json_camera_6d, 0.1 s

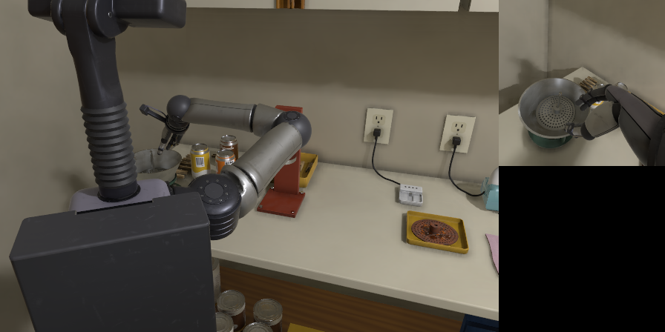R -251 -53 1181, -47 77 42, 17 -39 90, 35, tips 13 15 105, 20 63 105, 5 63 106, -9 34 55. Base. Camera 671, -2 -90 -44
{"arm": {"position": [-0.251, -0.053, 1.181], "rotation": [-0.866, -0.497, -0.055, 0.167, -0.392, 0.905], "gripper": 0.035, "thumb": [0.013, 0.015, 0.105], "index": [0.020, 0.063, 0.105], "middle": [0.005, 0.063, 0.106], "ring": [-0.009, 0.034, 0.055]}, "base": [0.000, 0.000, 0.000]}

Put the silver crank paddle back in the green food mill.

{"arm": {"position": [-0.211, -0.014, 1.140], "rotation": [-0.842, -0.524, -0.130, 0.077, -0.354, 0.932], "gripper": 0.035, "thumb": [0.013, 0.016, 0.105], "index": [0.020, 0.063, 0.105], "middle": [0.005, 0.063, 0.106], "ring": [-0.009, 0.034, 0.055]}, "base": [0.000, 0.000, 0.000]}
